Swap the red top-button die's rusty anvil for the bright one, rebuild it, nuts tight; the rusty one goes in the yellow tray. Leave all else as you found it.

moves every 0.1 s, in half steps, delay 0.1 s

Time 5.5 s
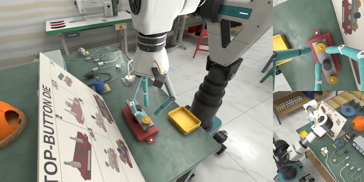C540 R508578320500600500410500543033t500477699i520512698m480512699e497478407

hold
Ri501500500
R502498499
hold
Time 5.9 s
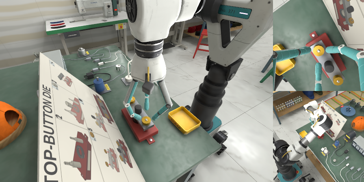C540 R507580319500600500417500556038t500475700i522512700m478513700e498479406

hold
R502514499
R502532499
R502546499501502502500
R504544499501504502500t500503500i497499500m503498500
R504528501501502502500t500505500i495498500m505497500
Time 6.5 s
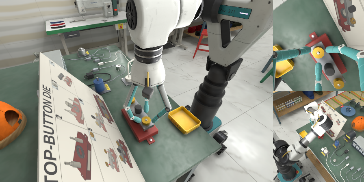C540 R507584318500600500417500556038t500474700i522512700m478513700e497481405

R504512501500498500500t500505500i495498500
Rt500505500i496497500m504497500
R502500499t500503499i496497498m505497498
Rt500512496i485491494m516491494
